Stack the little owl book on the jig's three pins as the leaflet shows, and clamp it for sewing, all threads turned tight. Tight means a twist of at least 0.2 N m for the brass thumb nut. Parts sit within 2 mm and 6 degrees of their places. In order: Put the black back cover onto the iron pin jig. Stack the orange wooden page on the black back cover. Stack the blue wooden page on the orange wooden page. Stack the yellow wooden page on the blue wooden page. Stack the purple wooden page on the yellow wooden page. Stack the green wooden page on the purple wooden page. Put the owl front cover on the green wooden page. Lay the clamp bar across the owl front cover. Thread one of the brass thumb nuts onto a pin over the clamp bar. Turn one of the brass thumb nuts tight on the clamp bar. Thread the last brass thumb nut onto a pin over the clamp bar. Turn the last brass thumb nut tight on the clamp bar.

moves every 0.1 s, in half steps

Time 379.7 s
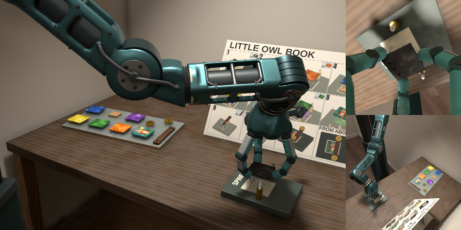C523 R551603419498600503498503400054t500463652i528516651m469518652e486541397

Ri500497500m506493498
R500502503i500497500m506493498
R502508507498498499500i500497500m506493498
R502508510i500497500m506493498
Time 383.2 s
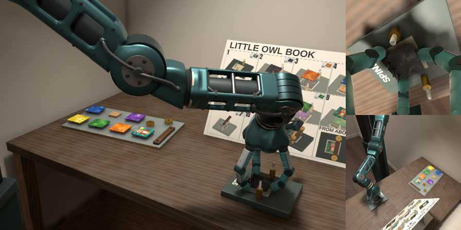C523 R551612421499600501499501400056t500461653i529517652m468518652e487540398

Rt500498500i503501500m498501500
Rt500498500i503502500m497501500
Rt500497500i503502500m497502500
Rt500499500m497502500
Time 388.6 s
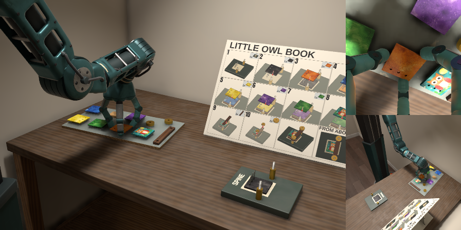C523 R464614495500600500591500459054t500468651i532518652m469518652e446556431

R505454497500504500500
R526434485500514500500
R546430469500524500500
R561444458499532502500
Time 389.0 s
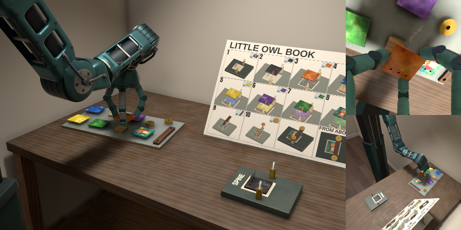C523 R469602492500600500587500451054t500468651i532518652m469518652e448556429

R568466453499536502500
R571486453500538500500
R571496453500538500500
R569500451498538499500
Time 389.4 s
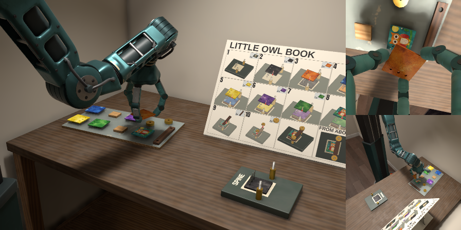C523 R483598482499600500571501430054t500468651i532518652m469518652e452557423

R568500450498538499500
R567500447498538499500
R569500449500538500500
R567500447500538500500
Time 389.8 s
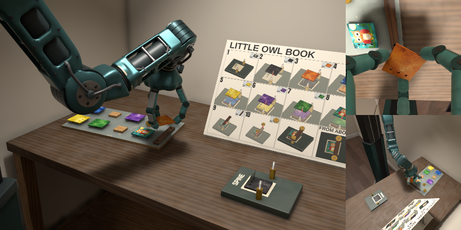C523 R496597473500600500552500415054t500468651i532518652m469518652e456558418

R569500446500538500500
R567500444498538499500
R568500443498538499500
R567500442498538499500
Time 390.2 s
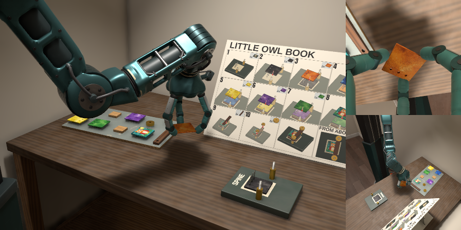C523 R512598460499600500523500403054t500468651i532518652m469518652e460557413

R565500440498538499500
R565500438498538499500
R567500436498538499500
R567500436498538499500
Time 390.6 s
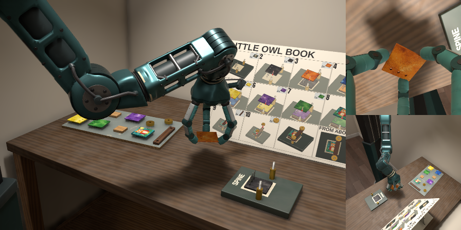C523 R526598448499600500496500400054t500468651i532518652m469518652e465556408

R568500434498538499500
R566500433498538499500i493497499
R566498430498538499500i493497499m506497499
R565498429498538499500i493497498
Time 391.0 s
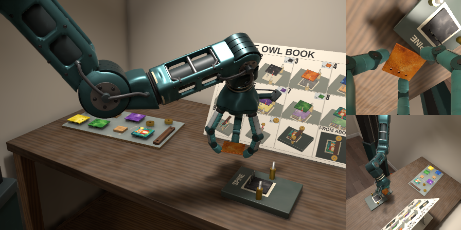C523 R540598434499600499469499405054t500468651i532518653m469518652e472552403

R561500431498536499500i493497498
R550512443498528499500i493497498m507497498
R536524459498520499500i493498498m507497498
R518530479498510499500i493498498m507497498
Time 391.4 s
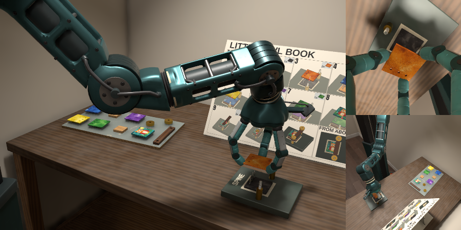C523 R551600422499600499450498414054t500468651i532518652m468518652e477549399

R505532494i493498498m507497498
R500522500i493498498m507497498
Ri493498498m507497498
Ri493498499m506498499
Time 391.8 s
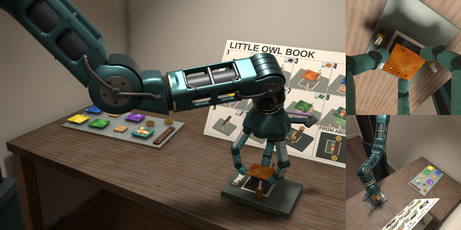C523 R551604421499600498448498414054t500468651i532518652m469518652e477549399

Ri493498499m506498499
Ri493498499m506498499
R499502502501502498500i493498498m507497498
R500504500503502500500i493498498m507497498
R500504500i493498498m507498498
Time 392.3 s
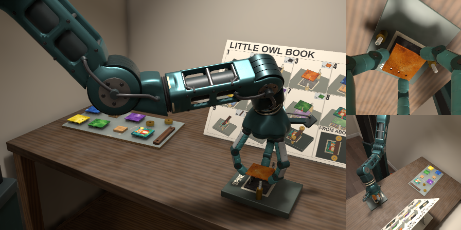C523 R551605421499600499448499415054t500468651i532518652m469518652e477549399

R500502500i493498498m507498498
R500504500i493498499m507498499
Rt500501500i493498499m507498499
R500504500i493498499m507498499
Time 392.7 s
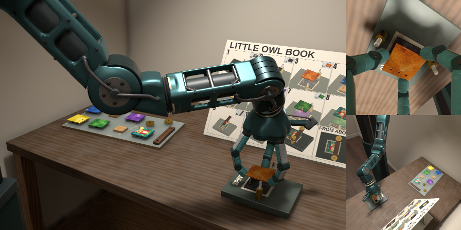C523 R552606421499600500448499415054t500468651i532518652m469518652e477549399

R500504500i492498498m507498498
R499506502i492498498m507498498
R500508500i492498498m507498498
R500510500i493498498m507498498
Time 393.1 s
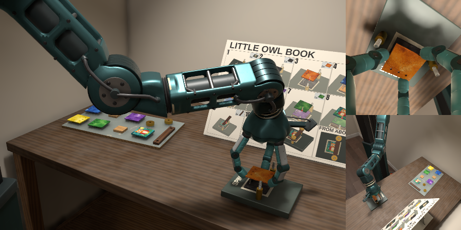C523 R552607421499600500448499415054t500468652i532518652m469518652e477549399

R500510500i493498498m507498498
R499510502i493498498m507498498
R497510500i493498498m507498498
R500510500i493498498m507498498
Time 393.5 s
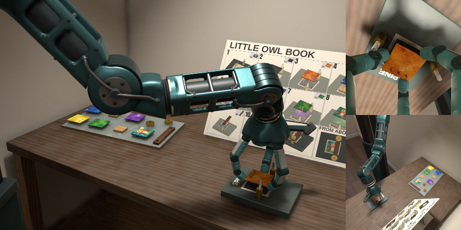C523 R551609421499600499448499415054t500468652i532518652m469518652e477549399

R500510500i493498499m507498499
R500508500i493498499m507498499
R500508500i493498499m507498499
R500506500i492498498m507498498
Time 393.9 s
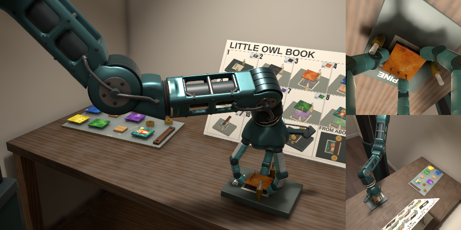C523 R551611421499600499448499415054t500468652i532518652m469518652e477549399

Ri492498498m507498498
Ri492498498m507498498
Ri493498498m507498498
Ri494499499m505498499
Rt500501500i498500500m502499500
Rt500499500i501500500m499500500
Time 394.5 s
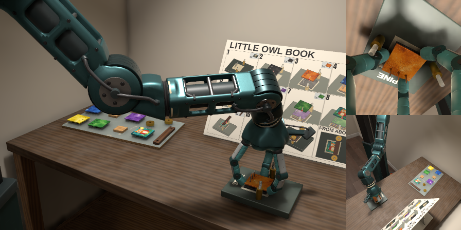C523 R552611421499600500448499415054t500468652i532519652m468518652e477549399

Rt500498500i501501500m499501500
Rt500497500i501501500m498501500
Rt500497500i502501500m498501500
hold
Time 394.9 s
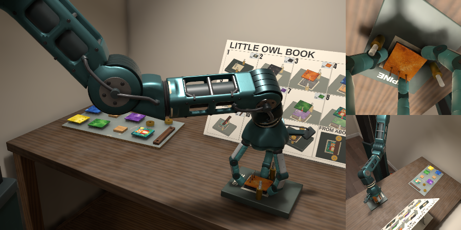C523 R551611421499600500448499415059t500465652i534520652m466520652e477549399

Rt500497500
R500496500t500497500i499500500
R500476500
R499454502
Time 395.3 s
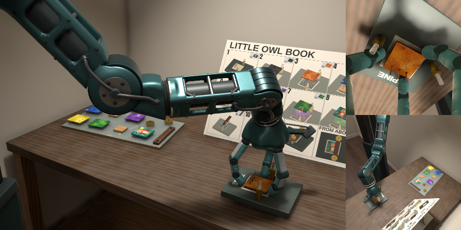C523 R552610421499600500448499415062t500461652i534520652m465520652e477549399

R489436512500498500500
R478432528500496500500t500499501
R460454555499494502500
R444484579499490502500
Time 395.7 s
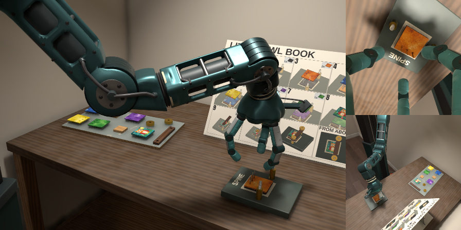C523 R547597427500600500450500414063t500460653i534520652m465520652e474551401

R435502589500488500500
R432502590500486500500
R431500588502486501500
R429500587502486501500
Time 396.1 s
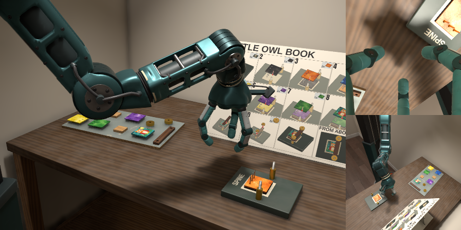C523 R533597445500600499458499409063t500460653i534520652m465520652e466555408

R429500584502484501500
R428500586500484500500
R426500584500484500500
R426500584503484500500
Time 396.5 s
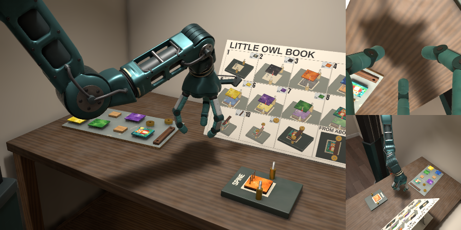C523 R518597463500600499469499405063t500460653i534520652m465520652e458558414

R425500583502484501500
R425500580502484501500
R423500579500484500500
R422500578500484500500
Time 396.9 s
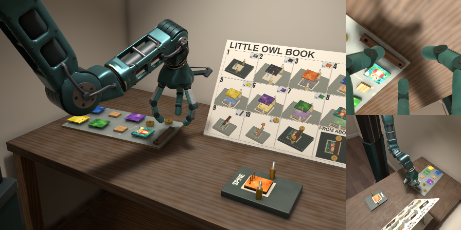C523 R502597479500600500480500402063t500460653i534520652m465520652e452559419

R419500578502484501500
R419500578502484501500
R419500575502484501500
R417500574502484501500
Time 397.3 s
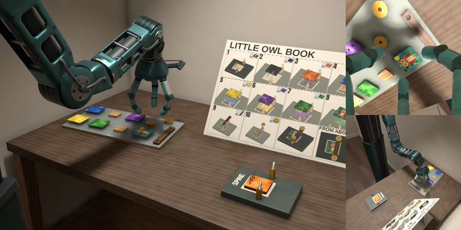C523 R485597495500600500491500400063t500460653i534520652m465520652e447558426

R416500572500486500500
R416498572501486498500
R414498571502486501500
R414500568502486501500
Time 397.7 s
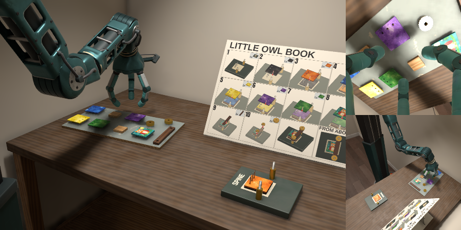C523 R469597508501600500501500400063t500460653i534520652m465520652e442555434

R412500567502488501500
R412500567501488498500
R412508564500490500500
R416518559502490501500
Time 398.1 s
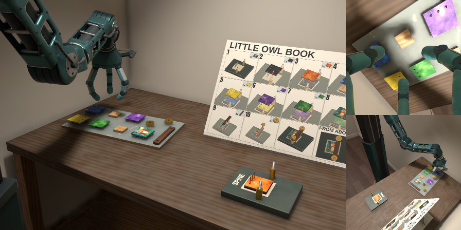C523 R449598524500600499510499401063t500460653i534520652m465520652e436551443

R429530547502492501500
R447536536502494501500i501500500
R469538521
R484532510
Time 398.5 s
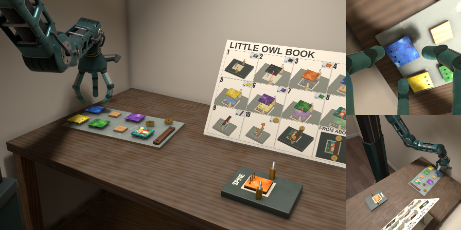C523 R437605532500600499515499401063t500460653i534520652m465520652e431547449

R495520503
hold
hold
hold
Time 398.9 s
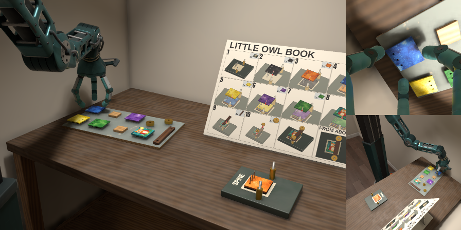C523 R436608532500600500515500401063t500460653i534520652m465520652e431547449

R501514498t500499500i501501500m499501500
R501526498501498498500
R501530498
R500524500
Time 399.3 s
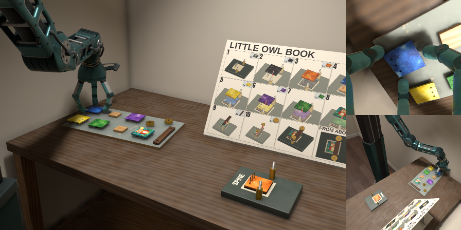C523 R437612532500600500516500401065t500459653i535520652m465520652e431547449

R500516500
hold
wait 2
Rt500506500i495497500m505497500
Rt500512500i490495500m509495500
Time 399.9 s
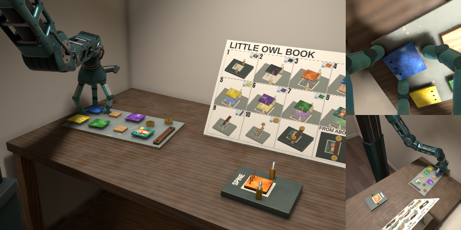C523 R437614532500600501516500401063t500461653i535520652m465520652e431546449

Ri490494500m510494500
Rt500502499i499500500m502499500
Rt500504497i498499498m506496497
Rt500506497i497498498m507496497
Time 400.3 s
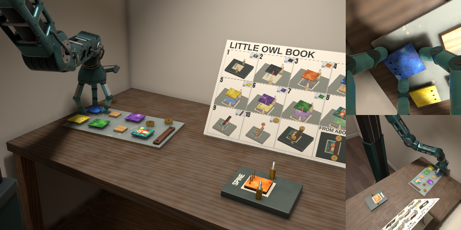C523 R437614532500600501516500401055t500464653i530517652m467519653e431546449

Rt500506498m508495497
Ri497499499m507496498
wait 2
R500476500
R505450497
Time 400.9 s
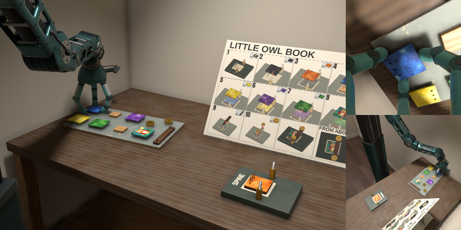C523 R437612532500600501516500401054t500465652i529517652m467519652e431547449

R527432481
R553430464i497499500m507495499
R576446447i497499500m507495499
R588468439i497499499m507494498
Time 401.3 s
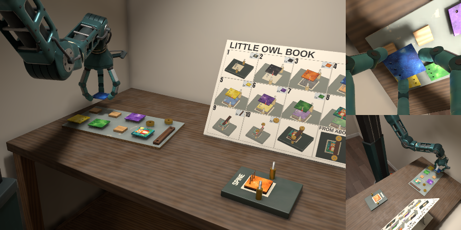C523 R446599526500600501516501401054t500465652i529517652m467519652e435551443

R595488431i497499499m507494498
R596496430i497500499m507494498
R594502428497502500500i498500499m506494498
R593500427497504500500i498500500m506494498
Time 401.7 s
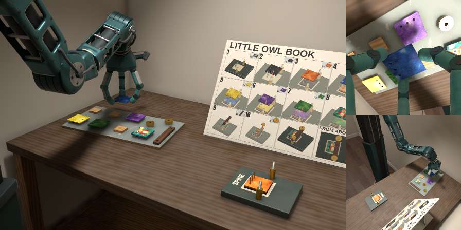C523 R466597511500600501515501401054t500465652i529517652m467519652e442555434

R591500426i498500500m506494498
R590500425500504500500i498500500m506494498
R588502423500506500500i497500499m506494498
R587500422498506499500i497500499m506494498
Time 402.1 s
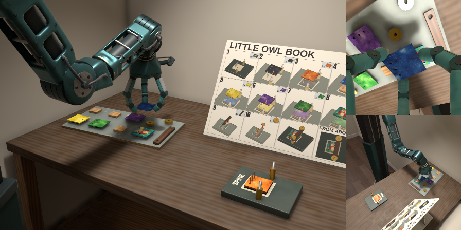C523 R482597498500600501512501401055t500465652i529517652m467519652e449557426

R585500421498506499500i498500499m506494498
R584500419498506499500i498500500m506494498
R584500416499506502500i498500500m506494498
R584500416499506502500i498500500m506494498
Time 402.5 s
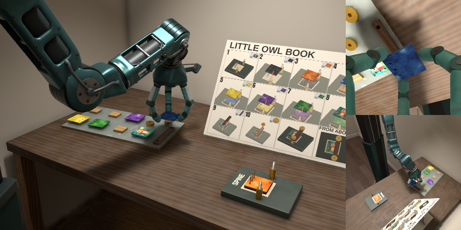C523 R502597479500600501508501400055t500465652i529517652m467519652e455557420

R582500415498508499500i498500500m506494498
R579500415498506499500i498500500m506494498
R578500414500506500500i498500500m506494498
R576498413500506500500i497500499m506494498
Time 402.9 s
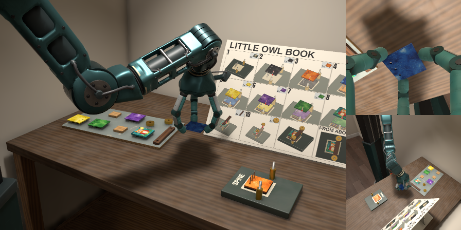C523 R519597462500600501503501400055t500465652i530517652m467519652e463555414

R576500410498506499500i497500499m506493498
R576500410498504499500i498501499m506493498
R573500410500504500500i498501500m506493498
R572498409500504500500i498501500m506493498
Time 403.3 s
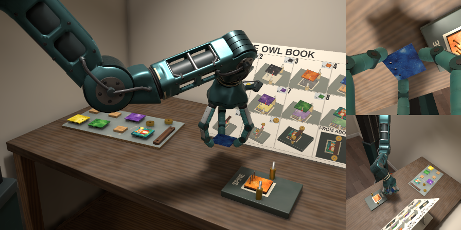C523 R535597443500600501499501400055t500465652i530517652m467519652e473551407

R569498409i498501500m506493498
R565500411498502499500i497501500m506493498
R552510426i497501500m506493498
R539522444i497501500m506493498
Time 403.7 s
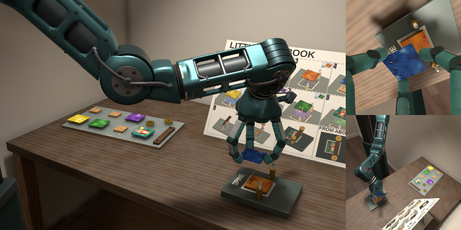C523 R549598425500600501498501400055t500465652i530517652m467519652e483544400

R521532470i497501499m506493498
R508532491t500505499i497501499m506493498
R500522500i497501499m506493498
Ri498501500m506493498
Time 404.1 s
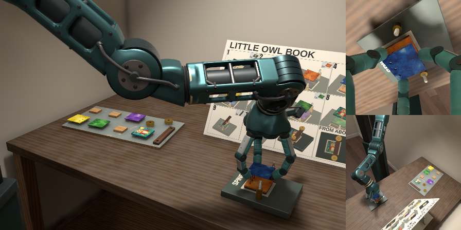C523 R551604421500600500498500400055t500465652i529517652m468519652e486541398

Ri498501500m506493498
Ri498501500m506493498
R499502502i497501500m506493498
R499504502502502501500i497501500m506493498
R497504500i497501500m506493498
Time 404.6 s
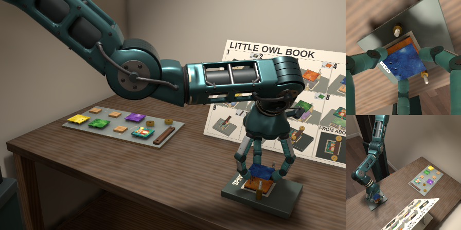C523 R551605421500600500498500400055t500465652i529517652m468519652e485542398

R498504499500500503500i497501499m506493498
R500504500i497501499m506493498
R503502500500500500500i497501499m506493498
R500502500i498501500m506493498
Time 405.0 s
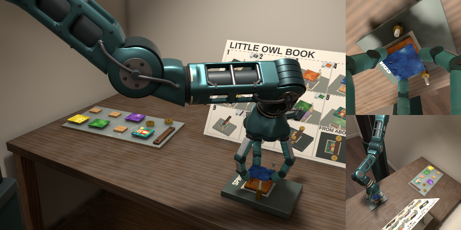C523 R551605421498600501497501400055t500465652i529517652m468519652e486541398

R500504500i498501500m506493498
R500506500i498501500m506493498
R500506500i497501500m506493498
R500508500i497501500m506493498
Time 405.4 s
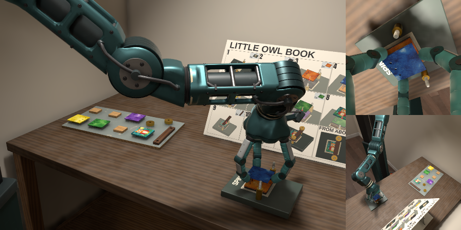C523 R551606421499600501497501400055t500465652i530517652m468519652e486541398

R500510500i497501500m506493498
R500510500i497501499m506493498
R500510500i497501499m506493498
R498510499i497502499m506493498
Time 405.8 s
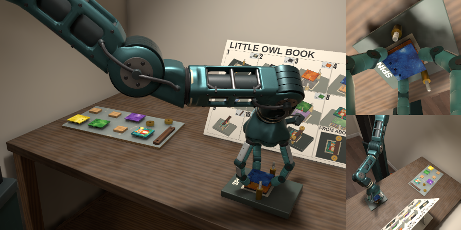C523 R551609421499600501497501400055t500465652i529517652m468519652e487540398

R500510500i498502500m506493498
R500510500i498502500m506493498
R499510502i497502500m506493498
R499508502i497501500m506493498
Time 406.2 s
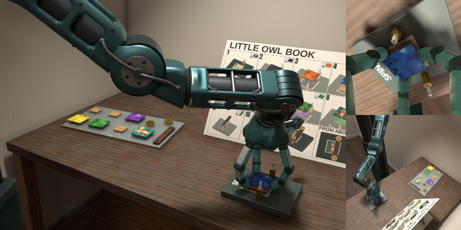C523 R551611421499600501497501400055t500465652i530517652m468519652e487540398

Ri497501500m506493498
R500502500i497502499m506493498
Ri497502499m506493498
Ri497502499m506493498
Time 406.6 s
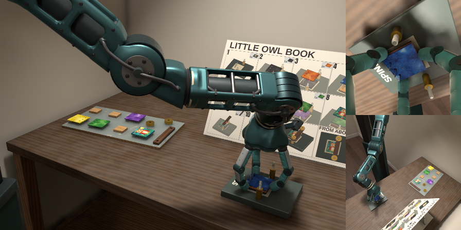C523 R551611421499600501497501400055t500465652i529517652m468519652e487540398

Rt500504499i498501500m504495499
Rt500501500i499500500m501498500
Rt500499500i501500500m499500500
Rt500499500i501501500m499501500
Rt500498500i502501500m499501500
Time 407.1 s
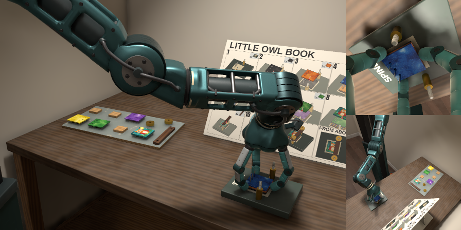C523 R551611421499600501497501400057t500463653i530517652m466520653e487540398

Rt500498500i503502500m498501500
Rt500497500i503502500m497502500
Rm498501500
Rm500500499
Rm501500500
R500496500
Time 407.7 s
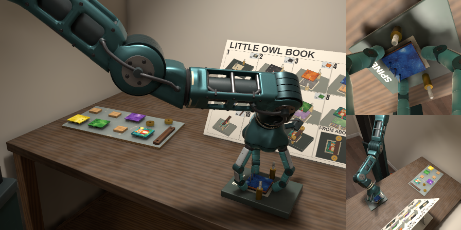C523 R551611421499600501497501400063t500460653i533519652m464521652e487540398

R500480500
R499460502t500499500i502501500
R491436508500498500500
R480426520500496500500
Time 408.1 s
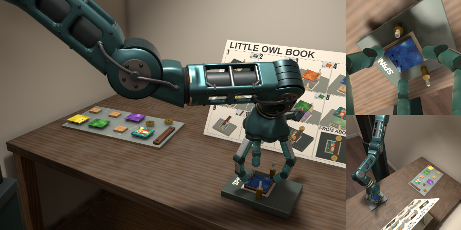C523 R551606421499600501497501400064t500459653i534520652m464521652e485542398

R456450547500490500500
R434484572499484502500
R419502583499480502500
R419500583500480500500
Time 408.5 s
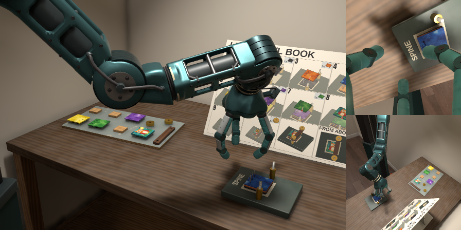C523 R539597434499600500508500400065t500459653i535520652m465520652e477549404

R418500582502478501500
R417500579502478501500
R414500577500478500500
R414500577500476500500
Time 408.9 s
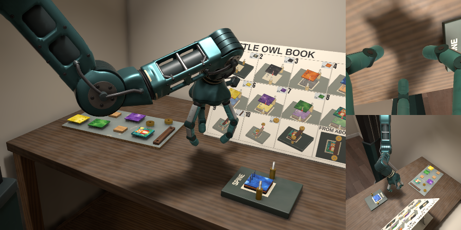C523 R521597451500600500523500403065t500459653i535520652m465520652e466555410

R413502575500476500500
R411502574500474500500
R411500571500474500500
R411498571502474501500
